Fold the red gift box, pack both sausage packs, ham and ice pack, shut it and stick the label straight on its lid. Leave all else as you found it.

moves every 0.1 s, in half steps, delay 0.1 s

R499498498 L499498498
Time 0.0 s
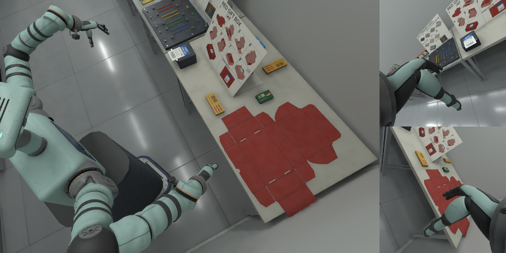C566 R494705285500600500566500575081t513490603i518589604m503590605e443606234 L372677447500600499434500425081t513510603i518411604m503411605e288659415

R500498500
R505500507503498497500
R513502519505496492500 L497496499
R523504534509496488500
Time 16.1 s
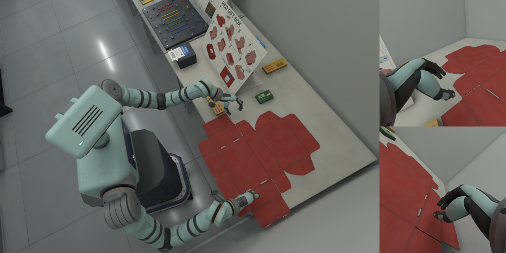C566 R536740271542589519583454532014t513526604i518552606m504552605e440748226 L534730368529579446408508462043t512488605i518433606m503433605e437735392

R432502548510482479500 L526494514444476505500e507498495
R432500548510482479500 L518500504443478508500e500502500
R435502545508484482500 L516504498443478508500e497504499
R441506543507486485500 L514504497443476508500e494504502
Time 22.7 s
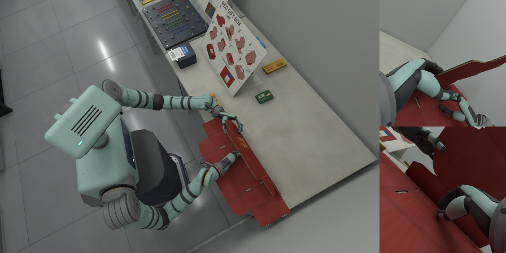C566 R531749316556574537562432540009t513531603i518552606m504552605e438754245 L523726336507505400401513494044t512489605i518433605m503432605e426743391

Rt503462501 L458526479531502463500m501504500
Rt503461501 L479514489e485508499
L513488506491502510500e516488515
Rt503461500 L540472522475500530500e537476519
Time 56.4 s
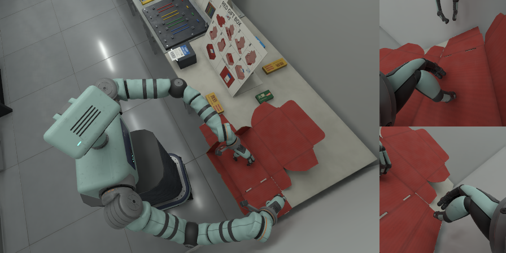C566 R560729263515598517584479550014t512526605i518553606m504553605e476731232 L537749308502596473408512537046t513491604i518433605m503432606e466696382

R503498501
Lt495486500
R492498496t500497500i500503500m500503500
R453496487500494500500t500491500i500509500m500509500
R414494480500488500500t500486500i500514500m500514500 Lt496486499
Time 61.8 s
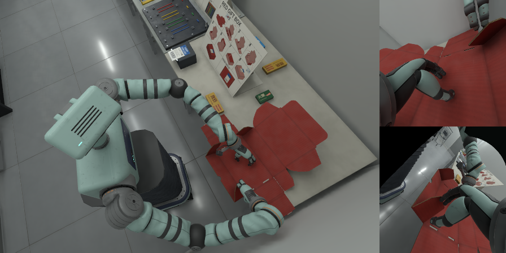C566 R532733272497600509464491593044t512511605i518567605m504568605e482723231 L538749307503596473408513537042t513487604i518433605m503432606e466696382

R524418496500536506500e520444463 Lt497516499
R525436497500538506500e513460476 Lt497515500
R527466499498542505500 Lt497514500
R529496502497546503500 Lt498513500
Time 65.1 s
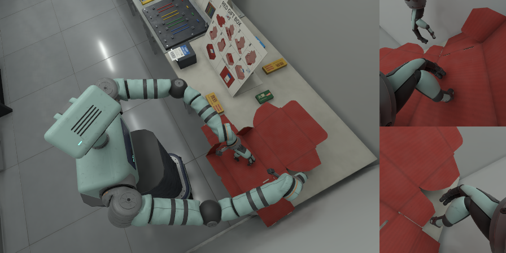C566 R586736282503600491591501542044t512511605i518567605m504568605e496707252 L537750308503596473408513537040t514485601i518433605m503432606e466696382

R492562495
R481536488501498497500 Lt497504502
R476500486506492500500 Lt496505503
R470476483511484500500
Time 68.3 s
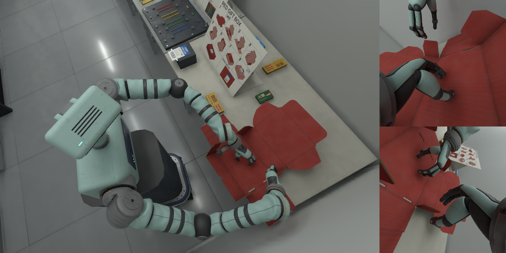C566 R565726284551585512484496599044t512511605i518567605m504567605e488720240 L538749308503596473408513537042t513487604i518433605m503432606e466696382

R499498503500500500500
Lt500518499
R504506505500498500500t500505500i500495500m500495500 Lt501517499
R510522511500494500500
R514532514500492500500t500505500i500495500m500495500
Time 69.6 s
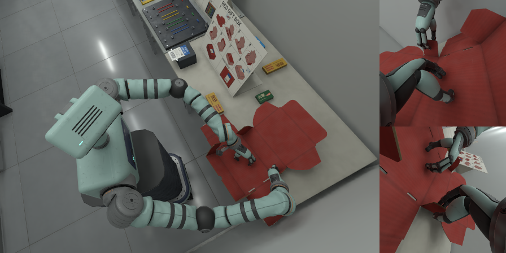C566 R570736289548586517474496596018t513524605i518554605m504554605e490718246 L538749308503596473408513537042t513487601i518433605m503432606e466696382

R499498503499498504500t500505500i500495500m500495500
R499496503499498504500t500506500i500495500m500495500
R497498503498498505500t500506500i500495500m500495500 Lt501510501
R496498501498498505500t500506500i500495500m500495500
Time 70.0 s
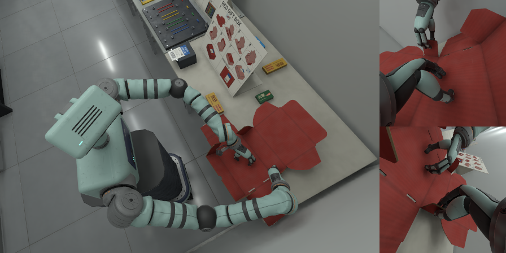C566 R570736290544588516472496596005t513530605i518547605m504547605e492716247 L538749308503596473408513537042t514487601i518433605m503432606e466696382

R496498501499500504500t500503499i500497500m500499500 Lt501509502
R487502500499502504500t501510496i500495498m500497498 Lt501509502
R473508497498506507500t502518492i499491495m500494496 Lt501508502
R463516492498510507500t503522490i499489494m500492496
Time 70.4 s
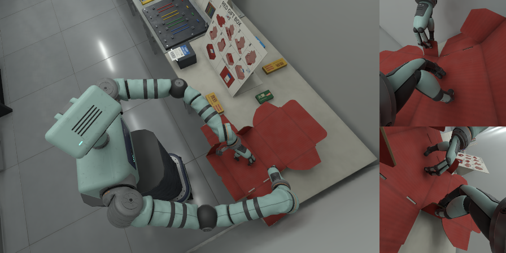C566 R569736290542590516472496596000t512532605i518544605m504547606e492716247 L538749308503596473408513537041t514486601i518433605m503432606e466696382

R461522491498512507500t504520491 Lt500508502
R463530492498512507500i499488494m501491496e471538489 Lt500508502
R469538496498510507500e471536498 L497514499t500507502
R480540499497508510500
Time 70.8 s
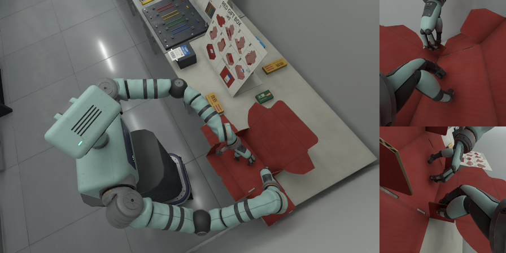C566 R560740288539592511480496598000t511535604i518544605m503546605e486724243 L537749308503596473408513537041t514486601i518433605m503432606e466696382

R498538501498506513500 Lt501507502
R510538503499502515500 Lt501507502
R517538505497500514500 Lt501507502
R516538503496500512500t504520491m500494497
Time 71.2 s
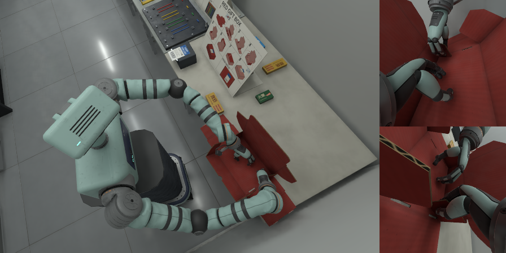C566 R558747288532594509485496599000t512534604i519543604m504545604e484726244 L537749308503596473408513537039t513484601i518433605m503432606e466696382

R511526500
Lt502508503
hold
hold
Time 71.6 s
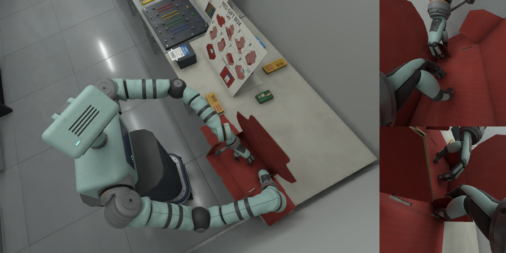C566 R559749289527596508485496599000t513534604i519543604m504544604e486723246 L537749308504596473408514537038t513483601i518433605m503432606e466696382

L503490497t502515502i500494500m500495500
L500464500499496498500t502524502i500488500m500489500
L493450509503482490500t500524500i500484500m500485500
R504520499 L482450521506466481500t498516499i500484499m500483500
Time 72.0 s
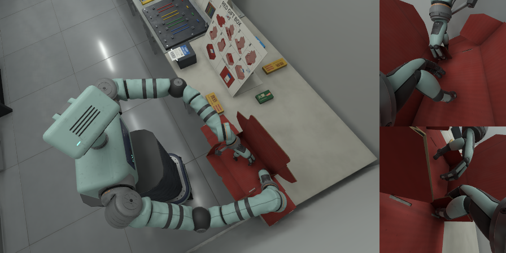C566 R560749289527596508485496599000t513534604i519543604m504544604e486723246 L537745308505596474407515534063t515500604i518424606m503424606e466694385

L474452529506460476500t498507499
L472454534506460476500e491502529
L470456545510466479500
L466460559511472483500
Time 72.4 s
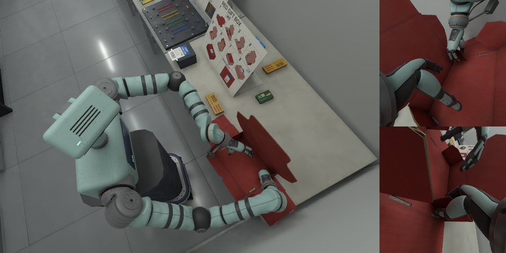C566 R560749289527596508485496599000t513534604i519543604m504544604e486723246 L532735314526595482405528511081t513511603i518412604m503411606e464694391

L462466571510476486500
L460468578510480488500e478496555
L460470583513480489500e476492556
L466470581513482489500e472494553
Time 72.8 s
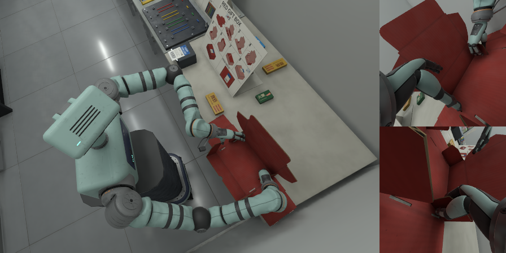C566 R560749289527596508485496599000t513534604i519543604m504544604e486723246 L524727329540592494408540496081t513511603i518411604m503410606e460694401

L484476574510486492500e475490548
L509484565507492495500e478484540
L535494555506500498500e482480532
L543502542503504501500e487482522
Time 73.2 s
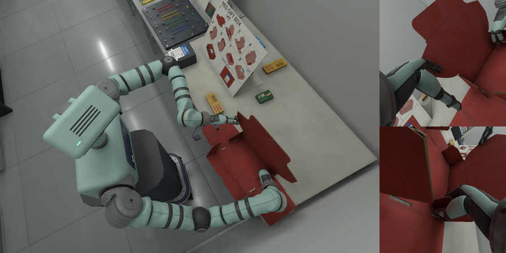C566 R560749289527596508485496599000t513534604i519543604m504544604e486723246 L522721347547588504412547490081t513511603i518411604m503411606e454691413

L496512512500498506500e495500508
L436520483498490511500m500499499e500524494
L407524466498486513500e502540482
L402526465500486511500e502548476
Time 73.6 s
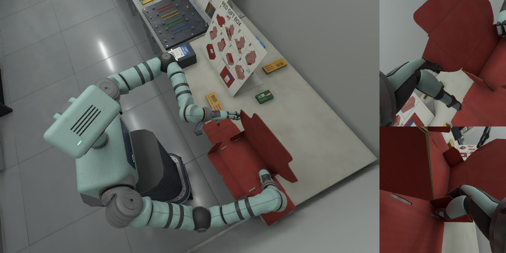C566 R560749289527596508485496599000t513534604i519543604m504544604e486724246 L518724349543590505411543488081t513511603i518411604m503410606e453692414

L402534470500488506500e497562474
L403542478502490499500e487580475
L409552489504492488500e467594480
L412562498507494478500e438614487
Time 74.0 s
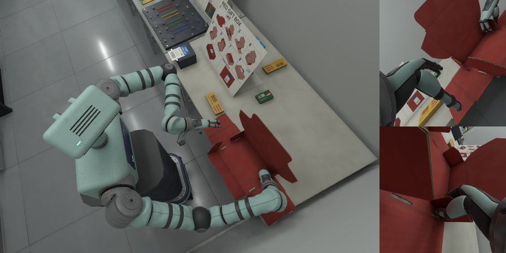C566 R560749289527596508485496599000t513534604i519543604m504544604e486723246 L497731343540591508411540480081t513511603i518411604m503410605e451705409

L414568504509496471500e416614492
L419572506508496469500e411596496
L437582504508496469500e422572497
L460592502509496471500e433558491
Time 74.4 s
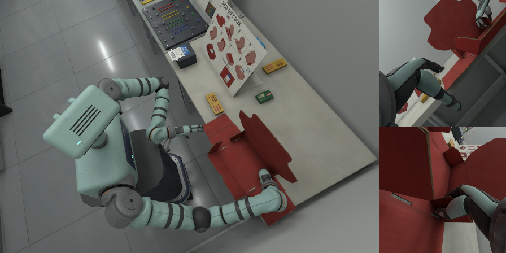C566 R560749289527596508485496599000t513534604i519543604m504544604e486723246 L479745345557581515422559479081t513511603i518411604m503410605e435728408

L481600501509496471500e440552481
L501598502507496474500e451544475
L529560511505498485500
L552514519
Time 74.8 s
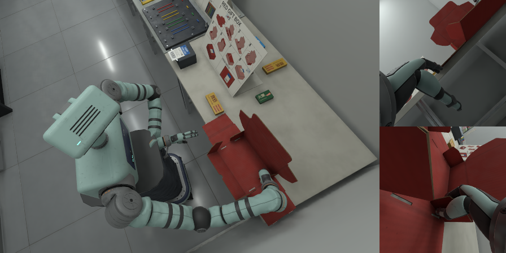C566 R560749289527596508485496599000t513534604i519543604m504544604e486723246 L474766345572565522437576481081t513511603i518411604m503410605e422739404

L554488521
L542476515
L524460508
L511448502e514482514
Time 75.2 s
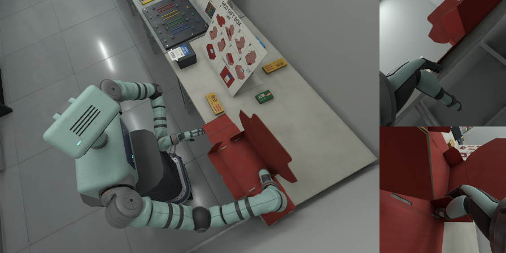C566 R560749289527596508485496599000t513534604i519543604m504544604e486723246 L484766349573564522439577482081t513511603i518411604m503410605e426736406

L512438498498502501500e519478512
L516430492496506501500m500499500e523472515
L519428482487512500500e526468514
L521428471477516500500e530466512
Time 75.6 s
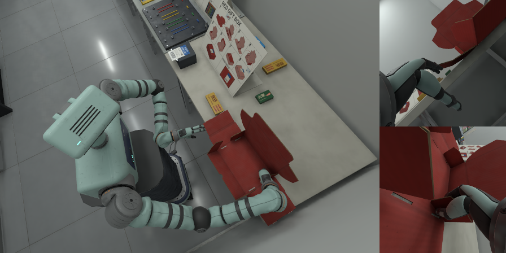C566 R560749289527596508485496599000t512534604i519543604m504544604e486723246 L486754349573565520437576482081t513511603i518411604m504412605e430731409

L524430461468520499500m500498500e534462511
L525438452463522497500i500497499
L527464439470510488500
L532492429478494480500i501497499m500501500e521538429
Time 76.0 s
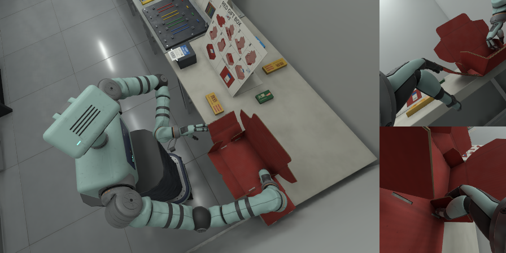C566 R560749289527596508485496599000t513534604i519543604m504544604e486723246 L491739340575566494435571474081t513511603i517413605m504410605e437723411

L532504431485484478500e516548409
L529504438491478480500e506546406
L525504452497472486500
L521504465501466491500i502502501
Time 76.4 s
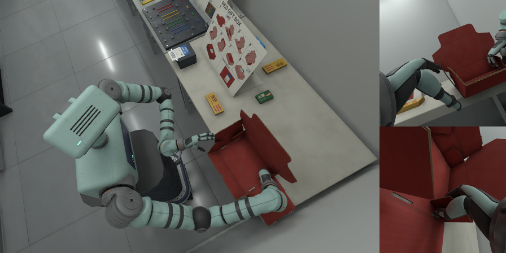C566 R560749289527596508485496599000t513533604i518543604m504544604e487723246 L498738326585553495450576458081t513511603i517408603m504410605e440733393

L521506469501462491500i502503501
L520502473502464493500e477528402
L511484490496480501500i502505502
L507468508489498510500
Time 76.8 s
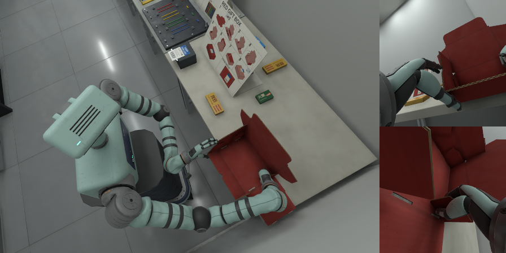C566 R560749289527596508485496599000t513533604i518543604m504544604e487723246 L502739321586547519469579448081t513511603i518408603m504411605e436741371

L524468525483512519500i502504501
L543476531484518525500t500499500
L547482523491522522500i500501500
L541486513502528516500e538458558
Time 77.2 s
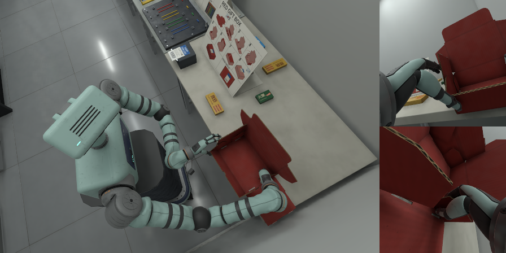C566 R560749289527596508485496599000t513533604i518543604m504544604e487723246 L508733325579561508454567442081t513512603i519413605m504411605e439737378

L528488500515532512500i500499500e541450560
L519492489524534508500t500497501e538448552
L515496484524534513500t500496501i501500500e535448545
L515500484520534518500i502502500e533446539
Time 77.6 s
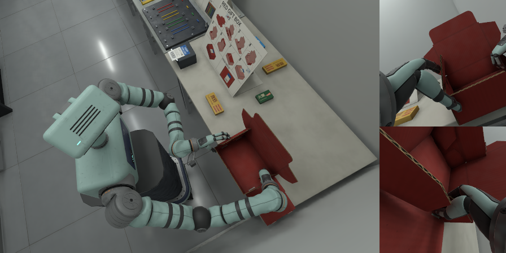C566 R560749289527596508485496599000t513533604i518543604m504544604e487723246 L513731324574567497437568463081t512513602i517412604m504411605e448727389

L515502484516532522500i503503501e531444533
L515502484515528524500t501497501i503504501
L517506488509520531500t501497501i503505501
L516510492505510537500i502505502
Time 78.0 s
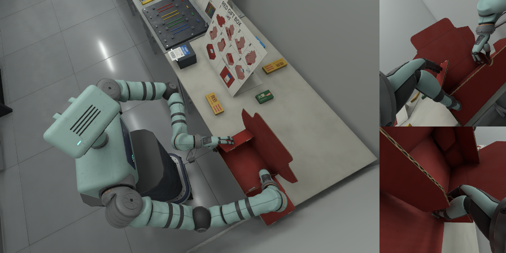C566 R560749289527596508485496599000t513533604i518543604m504544604e486723246 L515732321563577491422561483081t512511603i517413604m504411605e452718394

L516514496502502540500i501505502e517478489
L517514500499498543500t501497500i500505501e518480485
L513510502499498545500t501497500e518480485
L510502503501502544500e518476485
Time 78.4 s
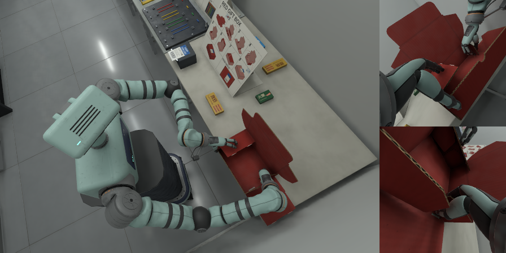C566 R560749289527596508485496599000t513534604i518543604m504544604e486723246 L517734320538592490408537487081t513510603i519419606m504411605e456713392

L505492502504506545500t500497501e520468486
L503486503504510545500i499497500e522462485
L503484501505514547500i499492499
L504484501503514544500t499498500i499491498
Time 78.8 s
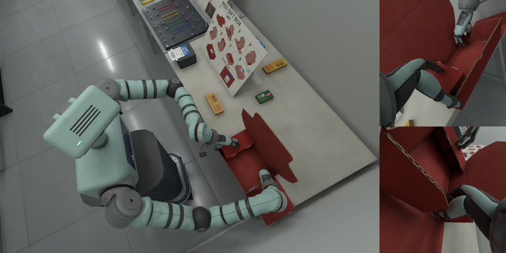C566 R560749289527596508485496599000t513534604i518543604m504544604e486723246 L517733321502600491400501493081t514507604i518419606m504408605e462704388

L502490499501508527500t499503500
L499496498500502511500t499505499m500504501
hold
Lm500505501
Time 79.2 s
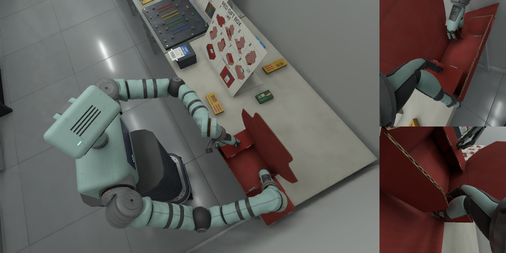C566 R560749289527596508485496599000t513534604i518543604m504544604e486723246 L517730321485599493401485498081t513509604i517413605m503408604e463701386

Lt500501500
Lm500505501
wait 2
L505504509503520501500t500497501i500503501m500506501
L509506518507542502500t500491501i500505500m500510500
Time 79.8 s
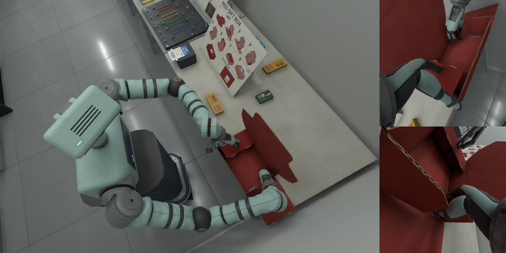C566 R560749289527596508485496599000t513534604i518543604m504544604e486723246 L517730321485599493401485498081t513511603i517413605m504410605e463701386

L512508521507550502500t500490501i500504500m500506500
L514506520507550502500t500494500m499506500
L514506520507550502500t500497500m499505501
L516506520507550502500
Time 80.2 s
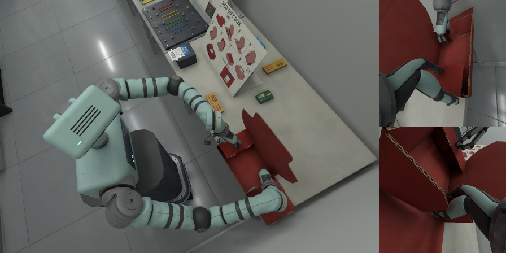C566 R560749289527596508485496599000t513534604i518543604m504544604e486723246 L519731325483599503407483532069t513501604i517420607m504418605e462702389

L518506521504550501500t500496501i500494499
L518506521499550498500t500489501i500499500m499503500
L518508519497550497500t500482500i500506501m499504500
L517508517497550497500t501481499i500511502m500506500
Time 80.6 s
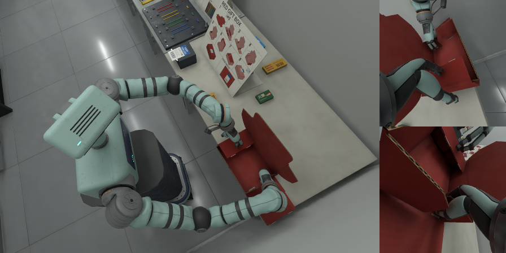C566 R560749289527596508485496599000t513534604i518543604m504544604e486723246 L522731329487599510425483564064t513497605i517417606m504423605e462702390

L514512516491542493500t500509499i501500498m499497500
L512516515483532487500i501495497
L505520513472520481500i500496497m499493501
L501524508466512478500
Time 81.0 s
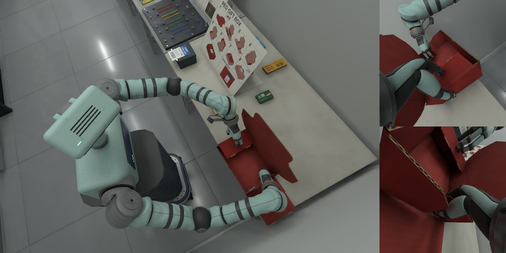C566 R560749289527596508485496599000t513534604i518543604m504544604e486723246 L525733332496600504449494586058t513493605i518422606m504424605e460706392

L500518506478504487500i500501500m500497501
L501510504492500496500
hold
Lm500501500
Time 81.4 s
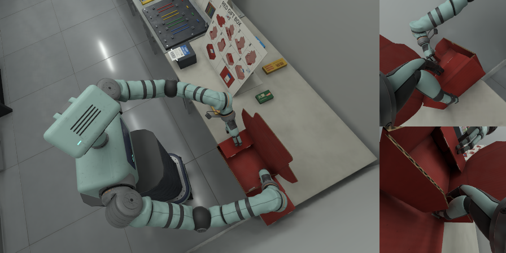C566 R560749289527596508485496599000t513534604i518543604m504544604e486723246 L526735333507599487454515587067t513500604i518421605m503419606e454714395

Rt503525488i498486493m500494497 L501504497t500497500i500505501
Rt505532482i498482490m500491496 L504508494504500501500t500495500i500507501m500504500
Rt505533481i498481490 L509512490507500502500t500495500i500506500m500505500
Ri499480489m501491495 L510514488508500504500t500495500m500505500
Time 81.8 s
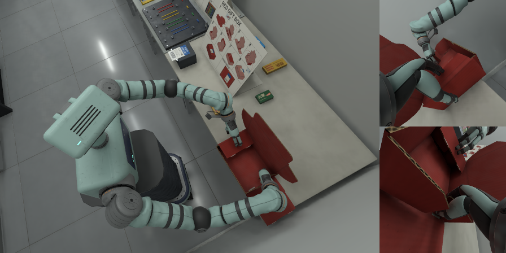C566 R560749289527596508485496599000t512534604i517543604m503544604e486723246 L526736332507599488454514588061t513496604i518425606m503421605e455714394

L510516488508498504500t499495500i500505500m500505500
Ri499480489 L511516490508498504500t499495500i500506500m500505500
L509516490508500505500t500495500i500501500m500499500
L505522496511500507500t500496500m500498500
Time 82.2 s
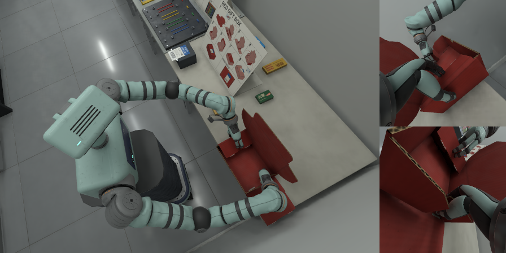C566 R560749289527596508485496599000t512534604i517543604m506544604e486723246 L528738330504600491453510588051t513492604i518430605m503426605e457713391

L502526499513498506500t500499500i500501500m500501500
L501530502515498505500t500494500i500507500m500505500
L499532504515500507500
L499530504515500507500
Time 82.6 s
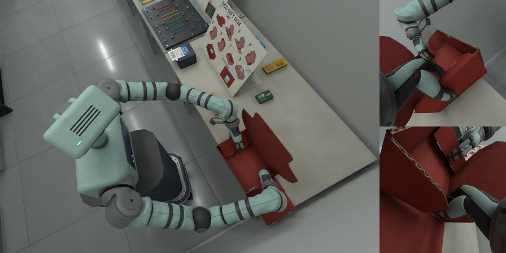C566 R560749289527596508485496599000t512534604i517543604m507544604e486723246 L528743330499600501453499588046t513488605i518432605m503428605e459711387

L499526504513500506500
L498522507
L497518510
L497516510502498499500
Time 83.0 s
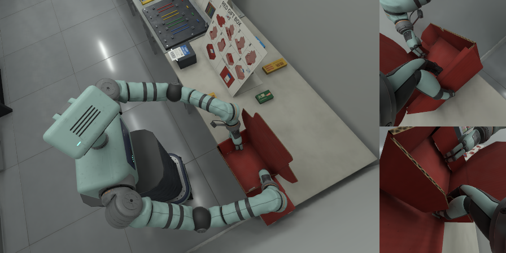C566 R560749289527596508485496599000t512534604i517543604m507544604e486723246 L528746330496600506454493588043t513486605i518432605m503430605e459710386

L498514511499498498500t500498499
L497510514495500498500
L495508515492500496500
L497506514492500495500
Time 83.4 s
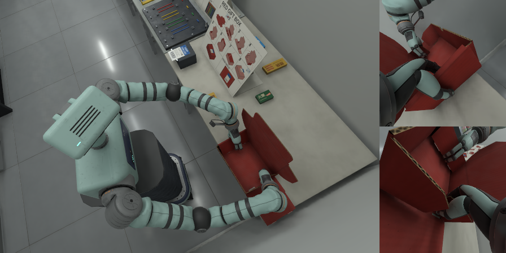C566 R560749289527596508485496599000t512534604i517543604m507544604e486723246 L527746331498600502453497588043t513484604i518429605m503428606e458712388

R501518497 L497504514492500495500
R501514497 L496504512494500496500
hold
Li499509500m500504499
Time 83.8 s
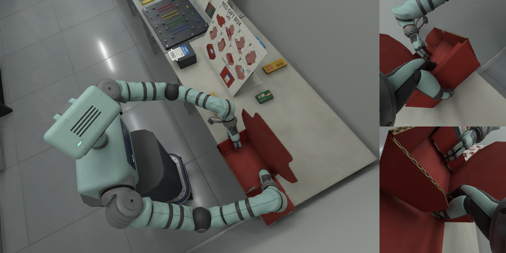C566 R560749289527596508485496599000t512534604i517543604m507544604e486723246 L527746332503600495453506588045t513484604i518427605m503426606e455716391

R500498500500500500500 L500498500500500500500
hold
L497500503t500498501i500508500m500504500
L495500504t501495500i500507500m500503500
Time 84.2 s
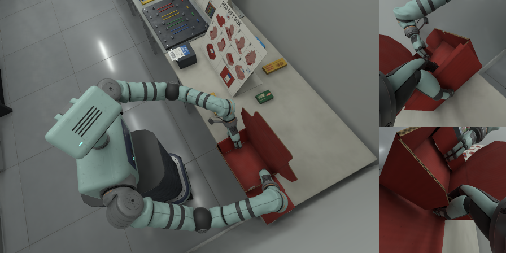C566 R560749289527596508485496599000t511534604i517543604m507545604e486723245 L527746332503600494454506588042t513485604i518431605m503429605e455716391

Lt501494500m500503500
Lt501493499i500508499m500503500
Lt501491499i500509499m500504500
Li500509499
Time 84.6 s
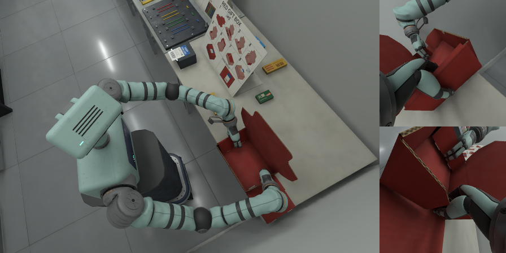C566 R560749289527596508485496599000t511534604i517543604m507545604e486723245 L527746332503600494453506588038t513483604i518433606m503432605e455716392

Lt501489498i500509499m500503500
Lt501487497i500510498m500504499
Lt501486497i500511498m500504499
Lt501485496i500511498m500504499
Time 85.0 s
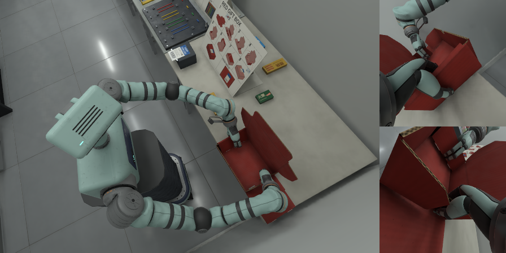C566 R560749289527596508485496599000t511534604i517543604m507545604e486723245 L527746333503600495453506588034t513482604i518435605m503435605e455716392

hold
Lt501483496i499512498m500504499
hold
R496500501t507532480i499481489m497489494 L498498501t501482495i499513497m500504499
